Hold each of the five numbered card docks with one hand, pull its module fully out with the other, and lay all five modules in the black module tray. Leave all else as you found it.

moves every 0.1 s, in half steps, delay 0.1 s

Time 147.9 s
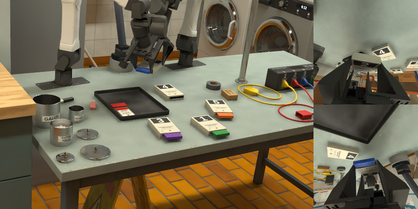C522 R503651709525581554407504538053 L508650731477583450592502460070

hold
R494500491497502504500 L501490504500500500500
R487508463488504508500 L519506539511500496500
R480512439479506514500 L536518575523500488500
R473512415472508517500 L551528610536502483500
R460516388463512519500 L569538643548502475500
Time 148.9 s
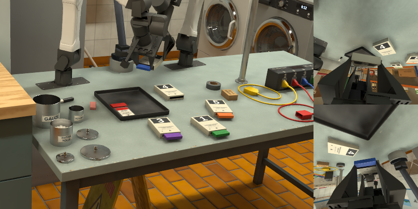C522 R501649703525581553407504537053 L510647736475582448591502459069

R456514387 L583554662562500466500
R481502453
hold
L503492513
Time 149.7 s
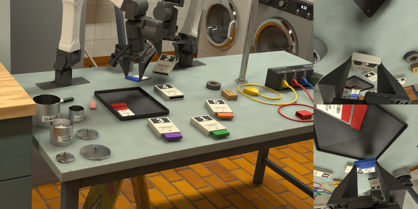C522 R494652685518592533410503543053 L523656760492597477592498460070

R501496494499506496500 L502492482491492504500
R498498489502516492500 L509494465482482507500
R493504484504526491500 L518498453476472507500
R488508479506536493500 L530504451474466507500
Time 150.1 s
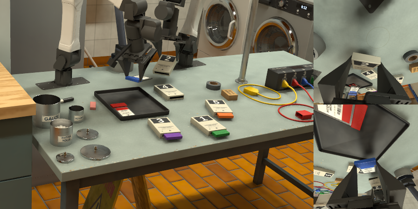C522 R494653684522592533412505548053 L524655757491595471594498465070

R487510475507540493500 L540508453476462505500
R489512473507540493500 L545508452475462503500
R489512473507540493500 L545506450475462503500
R492512472507540493500 L545506450473462503500
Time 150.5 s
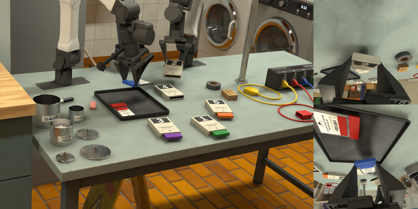C522 R492655679532590529426504567053 L531657749497591458599497487070

R492512472507540493500 L545504450474460505500
R493514474507538493500 L545506452474462505500
R494524480507532495500 L547510452477462503500
R497532487507524497500 L545518458479464502500
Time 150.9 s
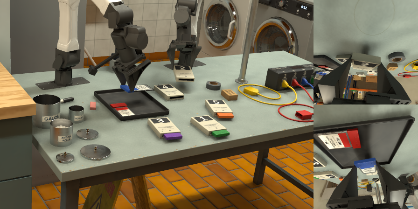C522 R490659674541588524445502583053 L539660742506585448599499510070

R497532493 L536530464484470501500
R499526496504508499500 L526540475488480500500
R498518500 L514544482492488500500
L509540487
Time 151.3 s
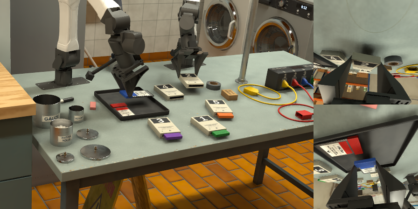C522 R490663672543587522452502588053 L544666738514581444597501525070

L506530489
L504518489494496499510
L504508489
hold
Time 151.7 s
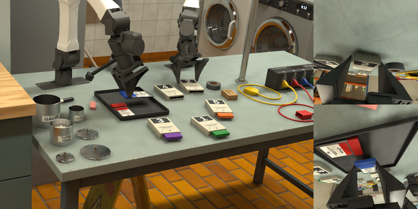C522 R489663672543587522452502588053 L544671736514580442596502526075

hold
L504504503
L505476495494496499500
L507448485490496500500
L510438471494500499500
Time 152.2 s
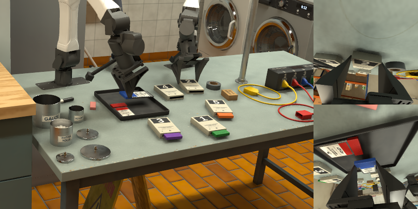C522 R489663672543587522452502588053 L545668736515579440596503527075

L515444456501502496500
L527460426504504493500
L537476401504506491500
L544488393509508487500
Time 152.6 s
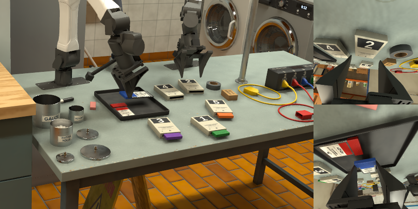C522 R489663672543587522452502588053 L548660726516578440597500525075

L546494397511508488500
L546496397511506488500
L546500397511506488500
L548500397513506486500
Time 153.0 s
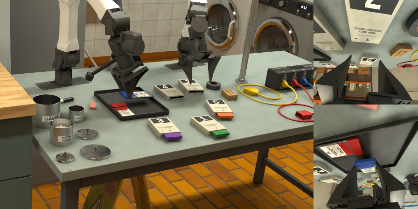C522 R489663672543587522452502588053 L556659706520580443597491521075

L551502402513506486500
L547504418507502487500
L541512441
L526526475505502497500
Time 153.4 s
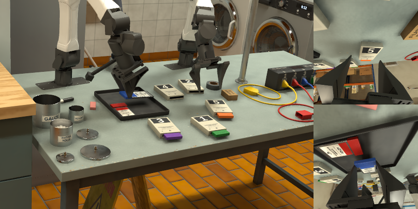C522 R489663672543587522452502588053 L564659688524580445597483517075

L515534497506502499500
L505526505506502501500
hold
hold
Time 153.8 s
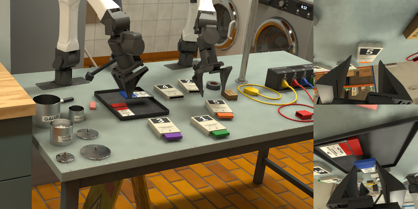C522 R489663672543587522452502588053 L565662687524581447597482517075

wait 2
R505512505504500499500 L507520507
R508518510504498499500 L510526510
R512524513 L514532513504502501500
R514526513 L514534511
R516526513 L514536509
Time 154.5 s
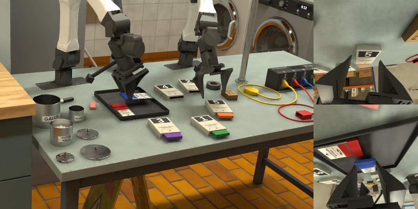C522 R490665673543587523451501587053 L566664688524581447597482516075

R514526513502500498500 L515534507502502500500
R509526506503500495500 L515536507502502502500
R504524501506500491500 L515534507501502504500
R504520501506500489500 L509532506499500514500
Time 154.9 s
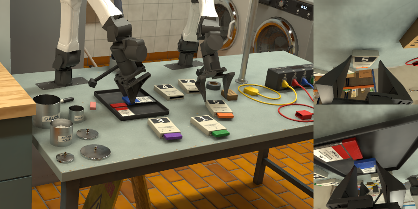C522 R493669674545587523452502587053 L569668689523581447597483516075

R504516501506500489510 L507530507499500524500
R502512500506500493506 L505528507498498528500
L503522507499498524500
L503518507501498515500
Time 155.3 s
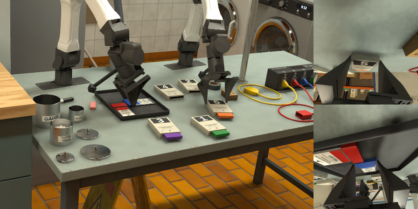C522 R493671674549583525452502588059 L570670689512582444599495515075

hold
hold
L503516507502498502480
hold
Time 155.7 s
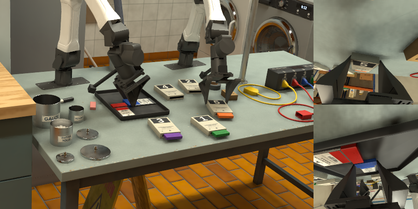C522 R493671674549583525452502588059 L570671689508582443599501515075

L503516507
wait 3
R500502502
R502478500501498496500
R508450500499498496500 L503510505
R521426506497490493500 L505478495496498501500
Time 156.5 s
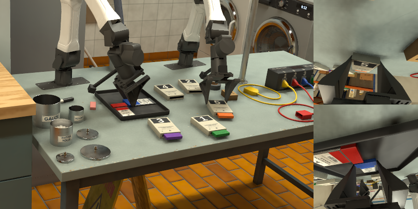C522 R493671674549583526452501588059 L570671689508582443599501515070

R538414516495482493500 L505442487492500500500
R552422533499470496500 L489416492490506498500
R564434546502460500513 L470402496486516497500
R572438549504456503500 L448408514484528497500
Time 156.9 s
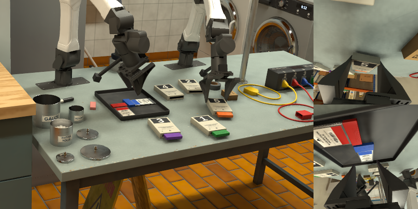C522 R499657678547583531441503581060 L568667691506584446599501513070

R573440552502454502500 L425426529486538497500
R571440553502454500500 L409448545488544498500
R569444553502456500500 L406462552492546498500
R559458549502462500500 L407466554494546499500
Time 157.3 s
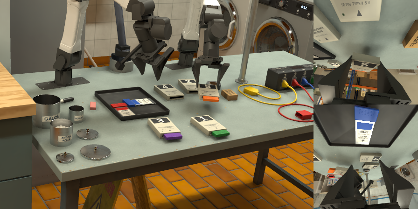C522 R511647685537583542423502564072 L557658697497582443600500494070

R546474542502470500500 L407462554494546499500
R528492530 L407458554492546500500
R514502519500494498500 L411458553490546500500
L424462544492540500500
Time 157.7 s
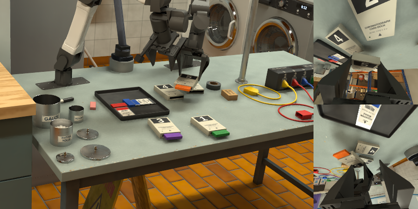C522 R520641692529583548413502548072 L541654709481582447594500467070

L438468532492532500500
L460476516493520503500
hold
hold
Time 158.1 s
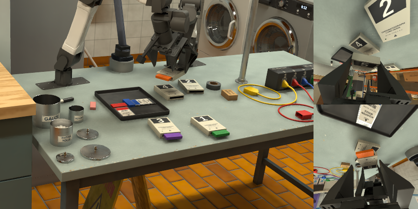C522 R520642692529583548412503548072 L530651716471582451586500449070

hold
hold
R500504510502500498500
R500510512
R499516514504500499500
